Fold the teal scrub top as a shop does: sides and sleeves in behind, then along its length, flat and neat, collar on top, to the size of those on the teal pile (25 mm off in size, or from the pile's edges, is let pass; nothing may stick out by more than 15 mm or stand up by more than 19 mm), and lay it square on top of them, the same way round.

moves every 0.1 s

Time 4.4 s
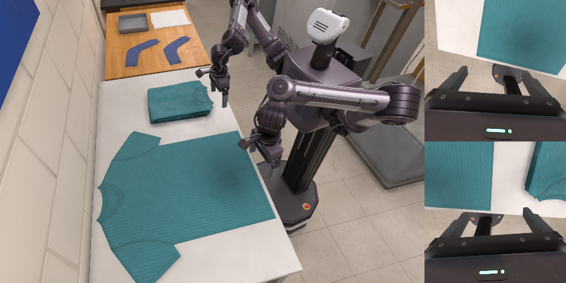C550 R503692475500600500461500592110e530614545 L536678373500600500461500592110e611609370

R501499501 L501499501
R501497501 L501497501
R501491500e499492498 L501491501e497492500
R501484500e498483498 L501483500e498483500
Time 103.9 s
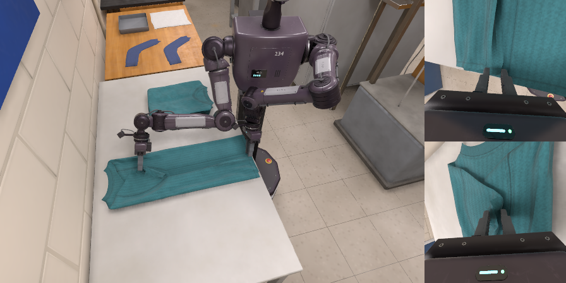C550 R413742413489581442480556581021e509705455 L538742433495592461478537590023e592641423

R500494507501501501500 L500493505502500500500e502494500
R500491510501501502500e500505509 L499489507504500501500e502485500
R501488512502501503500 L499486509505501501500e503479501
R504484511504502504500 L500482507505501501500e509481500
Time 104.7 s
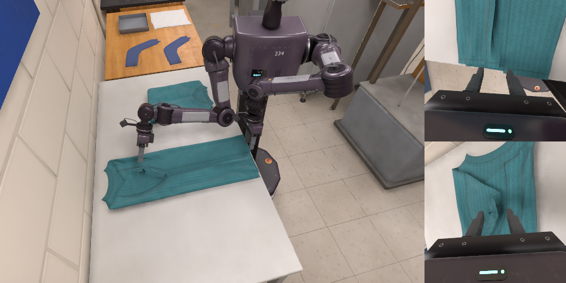C550 R415731419479584451479545587044e508713472 L537730437492596473477525594046e599628423

R505479505506502506500 L499480503506500502500e513482503
R506477505506501506500 L499480502506500502500
R507476504506501505500 L500480501506500501500
R507475503506502505500 L499480501505500501500
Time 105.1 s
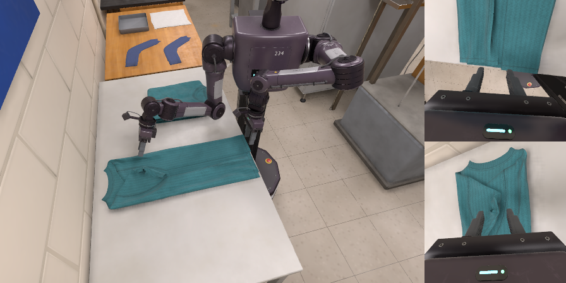C550 R417721421469587461477533592044e496718490 L536720437490598483477515596046e605622424

R507475503505502506500 L498480500505499502500
R507476504505501505500 L499482501505500501500
R507478503505500504500 L500484501504500501500
R506483502503500503500 L500488500503500501500
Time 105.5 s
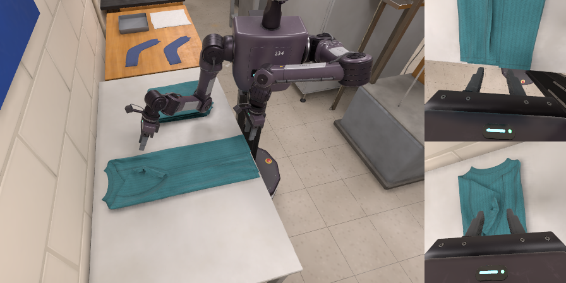C550 R419710422461587469477523595044e480716500 L535712437488599490477508597046e610620425

R504489502502501502500e481495506 L500492500502500501500
R502494501 L500496501
hold
R501499501
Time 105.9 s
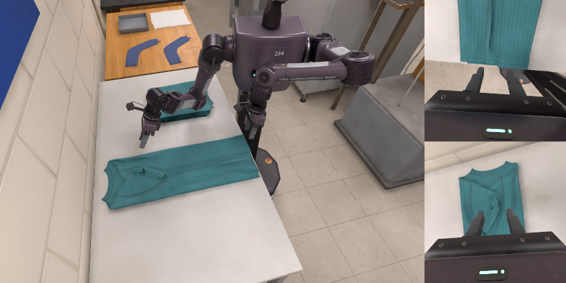C550 R420708422459587471478521595044e475715501 L535710437488599491476505597046e611620425

hold
R501499501500500500518
R500499499499502500500
R500499497498504498500
R499500494498507496500
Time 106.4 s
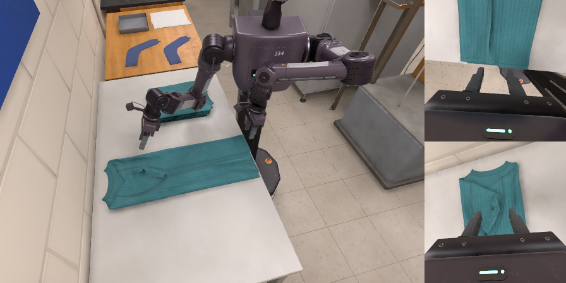C550 R420708421460587471481523596061e474714500 L535710437488599491476506597046e611620425

R499501491497510495500
R499502490496513494500 L501499501
R499503489495514493500
R498503489495514493500
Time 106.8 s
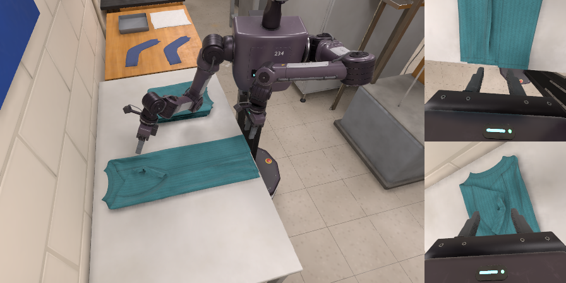C550 R419709417462589474498528596062e470713496 L535710437488599491476506597046e611620425

R499503489495514493500
R499503490495515493500
R499503490495515492500
R499504491495514492500
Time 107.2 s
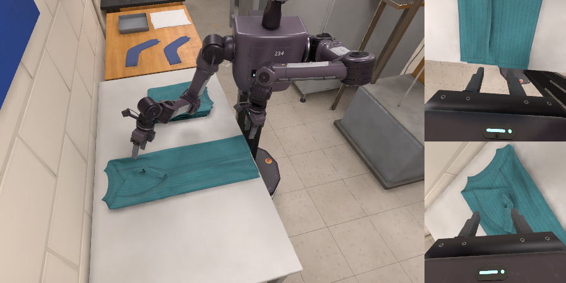C550 R418711411467591475526534590062e468712491 L535710437488599491476506597046e611619425

R499505491495514493500
R500505491495515493500
R500504492495514493500
R500505493495514493500
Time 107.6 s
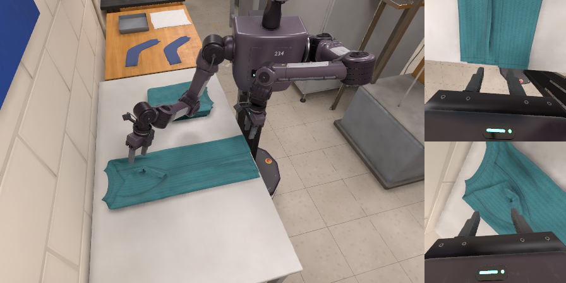C550 R417714407472593475549536579062e467711486 L535710437488599491476506597046e611619425

R501506494495515493500
R502505495495515493500
R502505495495514493500
R502506496497514493500
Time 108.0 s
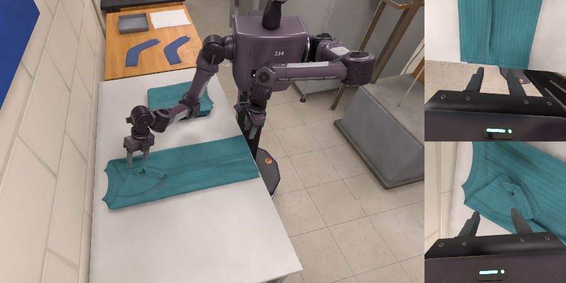C550 R417716404476594474567535565062e468711483 L535710437488599491476506597046e611619425

R502506497499515493500
R502506497500516494500
R502506497500516494500
R502507498500516494500
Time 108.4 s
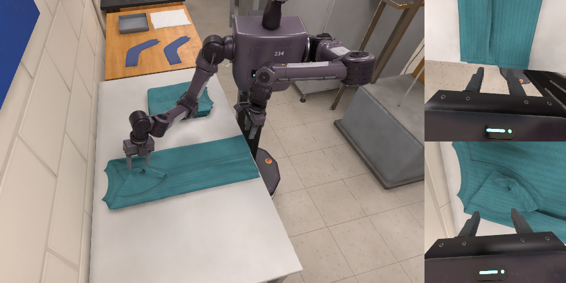C550 R418720402480596479586527543062e465709481 L535710437488599491476506597046e611619425

R502507498501515494500
R502508498501515494500
R503508498501516494500
R503508498501516494500
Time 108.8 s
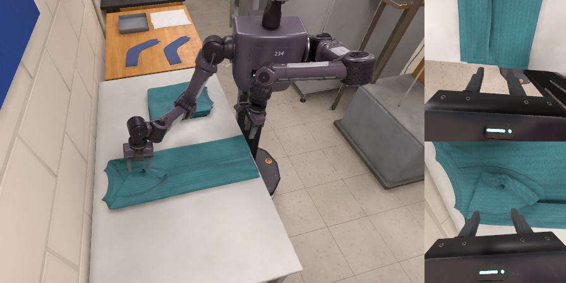C550 R418724401485598484596518521062e463707478 L535710437488599491476506597046e611619425

R502509499501516494500
R503511499501515494500
R503511499501515494500
R503512499501516494500
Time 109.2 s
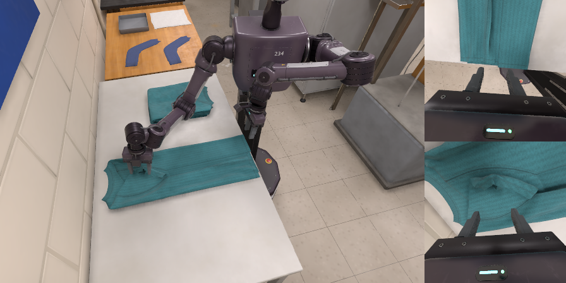C550 R419729400491599489600509498062e463706475 L535710437488599491476506597046e611619425

R503512499500516494500
R503514499500513495500
R502516499501511496500
R502517500
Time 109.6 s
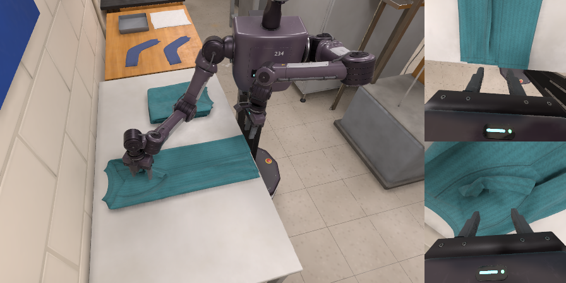C550 R420736399497600492597501477062e464705472 L535710437488599491476506597046e611619425

R502517500500502499500
R502514501
R502509501
R502504501
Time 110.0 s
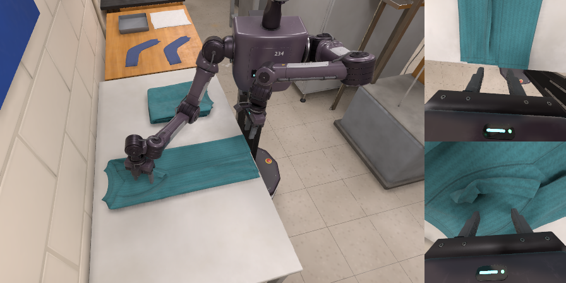C550 R420743399498600492597500475062e468707471 L535710437488599491476506597046e611619425

hold
hold
R501499502
R501499504
R502499507
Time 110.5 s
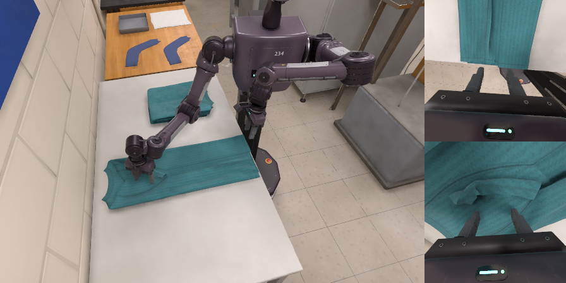C550 R420743399498600492597500475062e468707471 L535710437488599491476506597046e611619425

R503499509
R503499511
R503498511
R503499512
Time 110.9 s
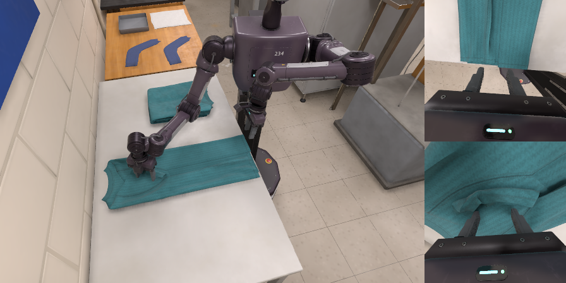C550 R421743403498600492597500475062e468709475 L535710437488599491476506597046e611619425

R503499512
R503499511
R503499511
R503499511
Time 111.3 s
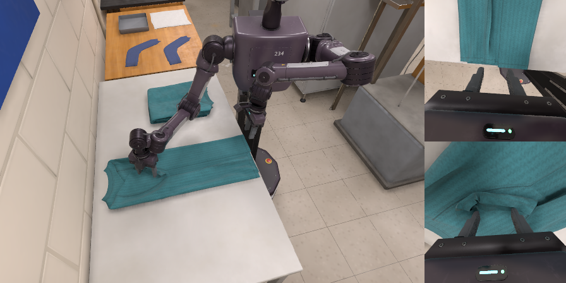C550 R422743408498600491597500475062e468710480 L535710437488599491476506597046e611619425

R503500512
R504500511
R503499509
R502499507
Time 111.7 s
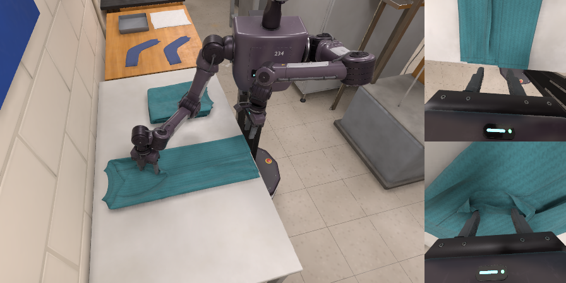C550 R423743412498600491597500475062e468711484 L535710437488599491476506597046e611619425

R502499505
hold
hold
hold
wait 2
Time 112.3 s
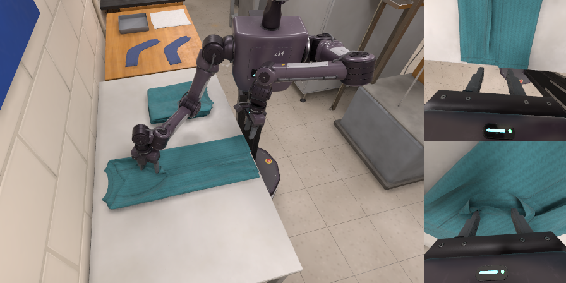C550 R424743413498600492597500475062e468711485 L535710437488599491476506597046e611619425

R501499503
R502499505
R502500508
R503500510
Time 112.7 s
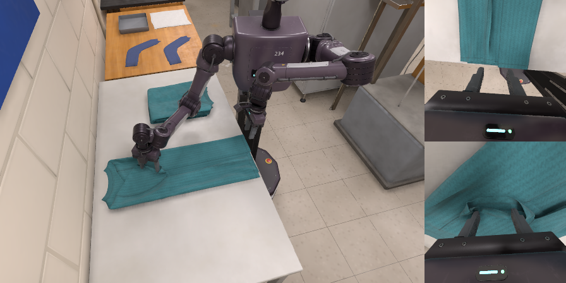C550 R424744415498600492597500475062e469712487 L535710437488599491476506597046e611619425

R504500511
R504500512
R503499513
R503499513
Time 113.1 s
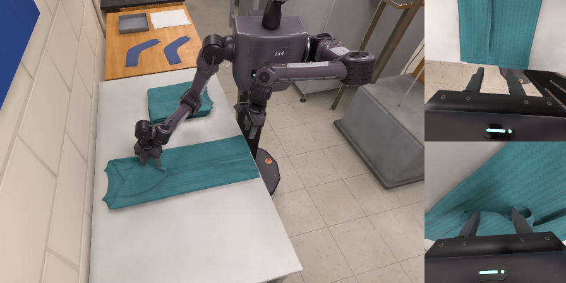C550 R425744420498600491597500475062e469712492 L535710437488599491476506597046e611619425

R504499513499500501500
R504499513e509504510
R504499514498499501500e514505509
R504499515497500500500e514505510
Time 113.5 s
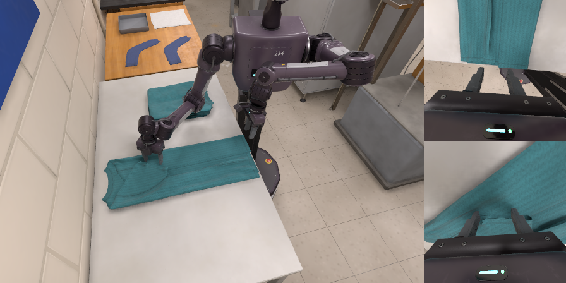C550 R427744426497599489597501476062e473714497 L535710437488599491476506597046e611619425

R503498514497500501500
R503498512497500501500
R503497510497499502500
R502496507497498503500
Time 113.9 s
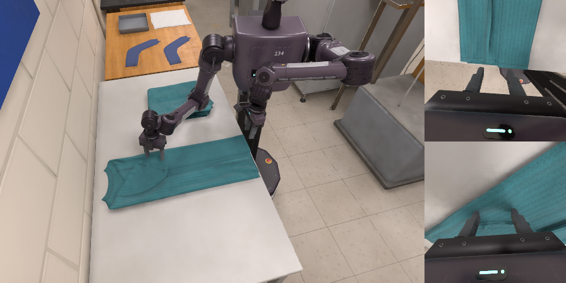C550 R428743430494599484597502477062e478716501 L535710437488599491476506597046e611620425

R502494505498498504500
R502493504498498505500
R502490504498498505500
R502488504498498505500
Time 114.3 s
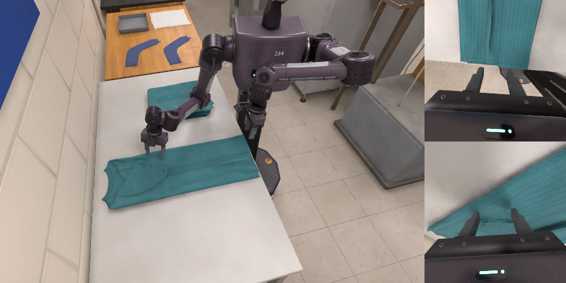C550 R428740432489598481598507479062e480716505 L535710437488599491476506597046e611620425

R501486503498497505500
R501485503498497505500
R501484502498498504500
R502486501498498504500
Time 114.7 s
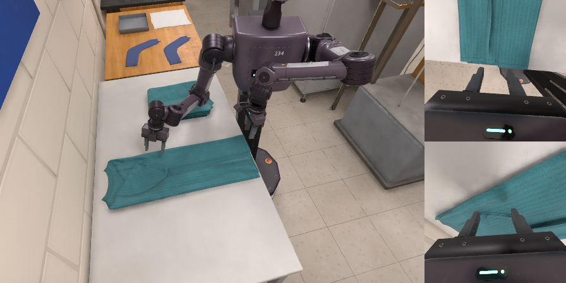C550 R428733433482596477597514483062e479715509 L535710437488599491476506597046e611620425

R501489501498498503500
R501492501499499502500
hold
R501498501
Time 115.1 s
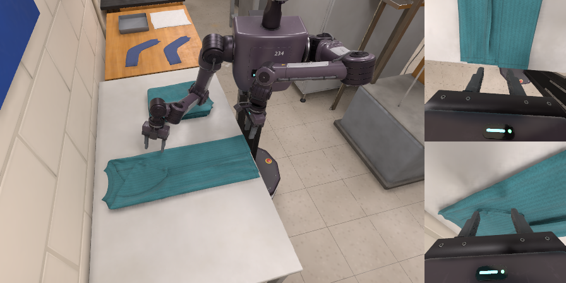C550 R428731433480595476597517484062e478714510 L535710437488599491476506597046e611620425

hold
hold
R503497498500498501494 L504499499500500499500
R506494494500496502500 L507499496
R510490489501493503500 L510499493499501499500
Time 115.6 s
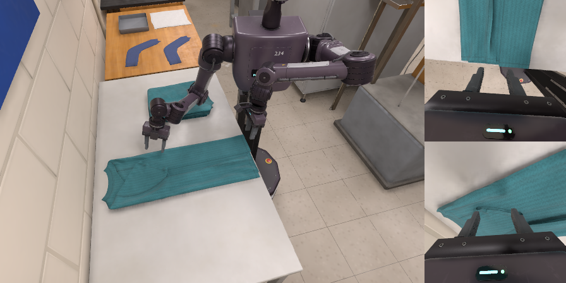C550 R429730431479595476598518487062e477714510 L536710436489599491476506597046e612619425

R515486485501490504500 L514498490498502498500
R518483483501487506494 L517497487498502498500
R521483481502486506500 L518497485498502498500e513493504
R523483480502486506494 L518498485497502498500
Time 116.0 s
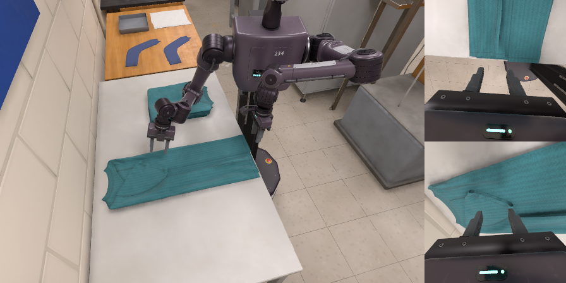C550 R435724424477594474597525503050e469712509 L542709431491599489479508597046e618617426

R523483480501486506500 L518498485497502497500
R523484481501485506500 L517497485498501497500e509490505
R524485482502485506500 L517497484498501498500e508484508
R525486483502486506500 L517498484497502498500e508488507
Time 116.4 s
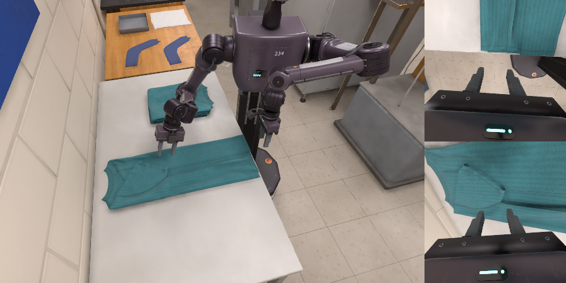C550 R445718415474592472591533525044e462709504 L549709424494599486482513598046e622613428

R525487483501486506500 L517498485497502497500e508495504
R526488483501485506500 L516498485498502497500e508497503
R527490483502485506500 L516498484498502498500
R527491484502486506500 L515499484498502498500
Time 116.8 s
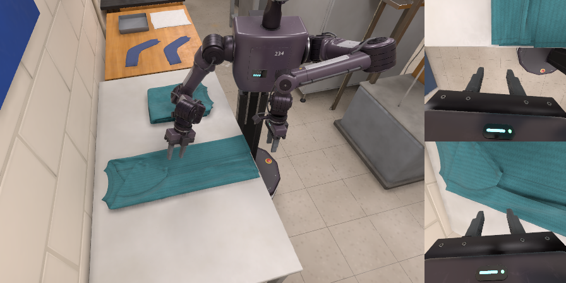C550 R456712407471591469580541545044e457706496 L556708416498598483486517598046e626611430

R527493485502486505500 L515499485497502498500
R528495485501486504500 L515499485497502498500
R529496486500486503500 L514499484497501498500
R530496487500486501500 L514499484497501499500
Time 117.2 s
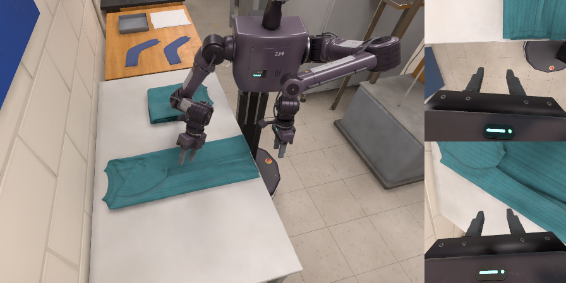C550 R469710399472589464563545563044e458706488 L563708408500598478489521597046e630611431

R530496487500486500500 L514499484497502499500
R532496487500487501500 L514499484497502500500
R533497488500487501500 L514500484497502500500
R533498489500487500500 L514500484497502499500
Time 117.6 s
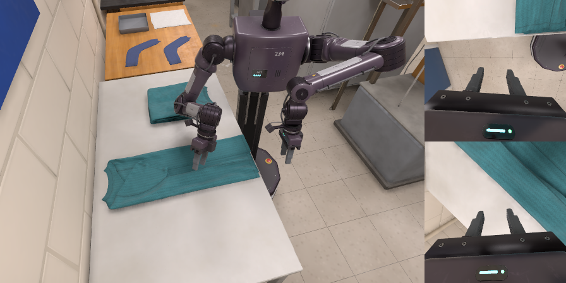C550 R483709392479589460548545575044e464708481 L568708400500597474492525596046e634611432

R534498489501486500500 L513499484497502499500
R535497489500486501500 L512499484496502500500
R536497490500487501500 L512499484496502500500
R537498491500487500500 L512499484497502499500
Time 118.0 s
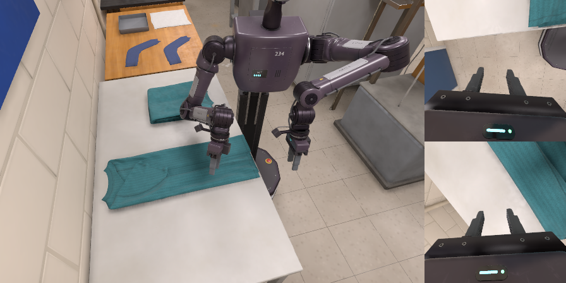C550 R498708387486589457531545584044e471710474 L574708392500595469496530595046e638612434

R538498492500486500500 L512499485497502499500
R538498492500486501500 L511499484497502499500
R538498492500487501500 L510500484497502499500
R535499493500488500500 L509500485497501500500
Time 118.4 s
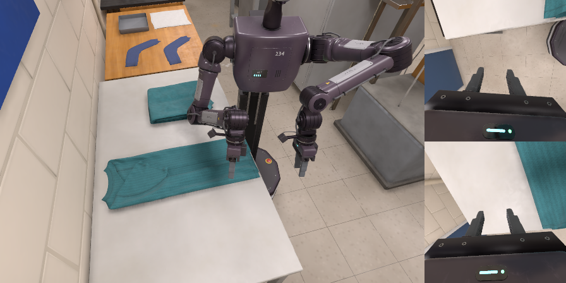C550 R515708382494589456512545589044e480710468 L579708384500594466499534594046e641613434

R531499495500490500500 L508499488497501500500
R523499498500492500500 L506499491
R515498499500495500500 L503499495499501500500
R507500500 L501499499
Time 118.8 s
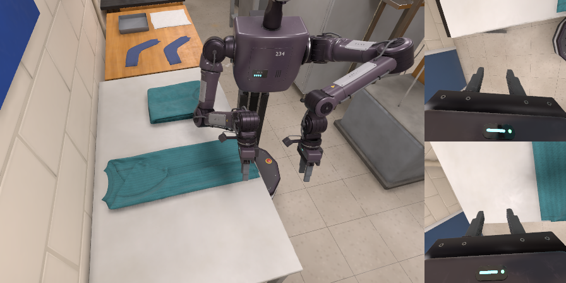C550 R526707380499590456501544590044e486710465 L581708380500593463500537593046e643614435

R502500501500499500500
hold
R499499501
hold
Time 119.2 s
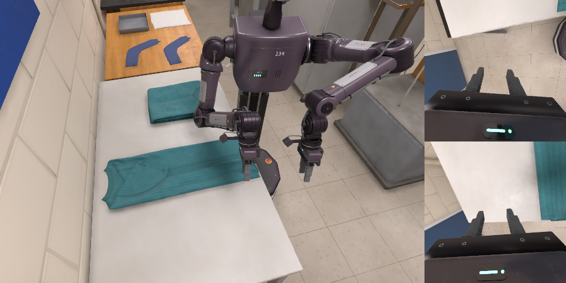C550 R526708380500590456500544590044e487710465 L581708380500593463501537593046e643614435

hold
R499500501 L499499501
R498500501
hold
hold
